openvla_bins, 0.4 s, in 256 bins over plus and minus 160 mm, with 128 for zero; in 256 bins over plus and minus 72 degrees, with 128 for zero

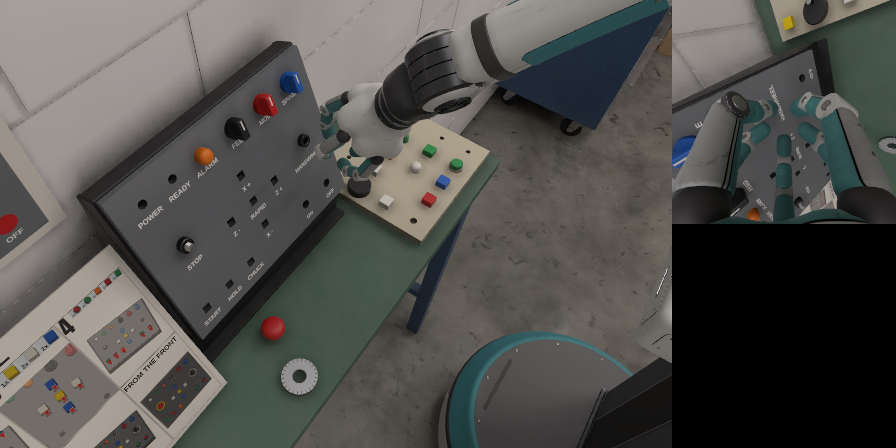R 8 -116 804, -42 18 89, -38 85 -36, 32, tips 0 -24 146, 23 -8 147, 15 20 146, -14 20 146, -23 -8 147. Base. Camera 831, 4 -56 -83

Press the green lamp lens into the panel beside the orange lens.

161 107 183 108 147 122 52 128 128 128 128 128 128 128 128 128 128 128 128 128 128 128 128 128 128
